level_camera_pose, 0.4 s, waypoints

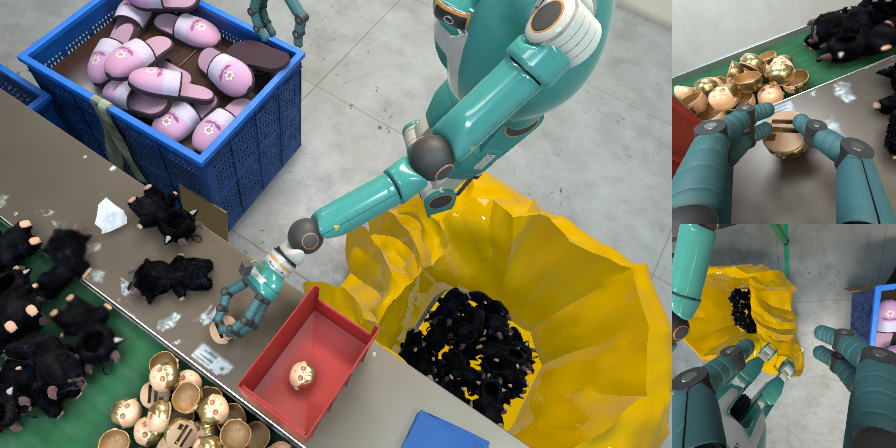R -63 748 839, 15 95 -28, -79 28 54, 60, tips 0 -39 145, 12 38 147, -12 38 146. L -161 1025 340, -67 38 -64, -58 29 76, 19, tips 0 18 145, 12 -18 147, -12 -19 147. Camera 1824, 5 87 48, 100 -6 0
R484687460515595472421528554060t500500500i500500500m500500500 L460756335433538436442529576019t500500500i500500500m500500500

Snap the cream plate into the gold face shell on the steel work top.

L460757335434538436443529576021t500502500m500502499
